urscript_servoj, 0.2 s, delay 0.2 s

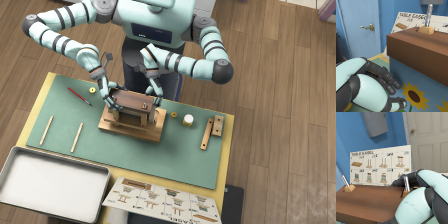R joints 97 72 -59 122 82 -48 123, 523 -25 275, 0 84 -54, 100 -1 0, 59, tips 13 4 105, 20 76 106, 5 76 105. L joints 121 48 -84 131 118 -141 -121, 489 69 201, 64 -30 -71, -43 -90 0, 14, tips 13 -26 105, 20 -53 105, 6 -53 105. Torso joints 159. Base. Camera 999 161 1312, -41 -1 -91, -21 97 9
servoj([1.6937, 1.2493, -1.0352, 2.1222, 1.4316, -0.8463, 2.1433]) # right
rq_move(67) # right
set_thumb([0.013, 0.004, 0.105]) # right
set_index([0.020, 0.076, 0.106]) # right
set_middle([0.005, 0.076, 0.105]) # right
servoj([2.1167, 0.8450, -1.4675, 2.2869, 2.0545, -2.4618, -2.1146]) # left
rq_move(211) # left
set_thumb([0.013, -0.026, 0.105]) # left
set_index([0.020, -0.053, 0.105]) # left
set_middle([0.006, -0.053, 0.105]) # left
set_torso([0.159])
set_base([0.000, 0.000, 0.0000])

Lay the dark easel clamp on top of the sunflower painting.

servoj([1.6501, 1.2423, -1.0378, 2.1403, 1.3653, -0.8306, 2.1656]) # right
rq_move(112) # right
set_thumb([0.014, 0.027, 0.103]) # right
set_index([0.019, 0.065, 0.106]) # right
set_middle([0.005, 0.063, 0.104]) # right
rq_move(210) # left
set_base([0.000, 0.000, -0.0002])
